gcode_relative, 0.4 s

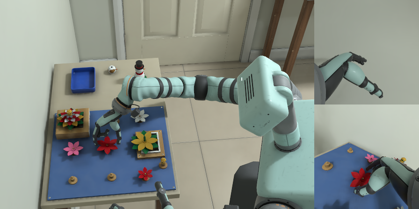R 648 -31 838, -15 40 -90, 94 35 0, 39, tips 13 4 104, 13 74 105, 5 36 62. L 411 364 1248, 77 -62 14, -59 -79 -18, 81, tips 13 10 103, 18 -89 104, 3 -90 105. Camera 280 731 1917, 17 -66 -73, -96 -26 1

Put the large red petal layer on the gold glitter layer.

T1 G91 G1 X0.4 Y0.8 Z-8.3 A0.4 B-0.1 C0.4 S38.7
